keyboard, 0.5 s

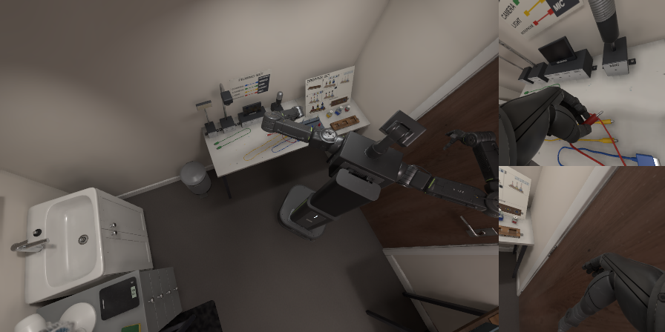R 1073 975 565, 0 100 0, 48 0 88, 81, tips 13 -10 103, 18 89 104, 3 90 105, -11 90 102, -24 88 86. L 281 1287 883, 23 97 -7, 87 -23 -44, 5, tips 11 -29 104, 19 -47 105, 4 -47 105, -9 -36 47, -18 -35 43. Base. Camera 2239, 1 92 39, 100 -1 0

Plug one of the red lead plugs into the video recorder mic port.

L> a68 w2 k1 q29 l4 x5
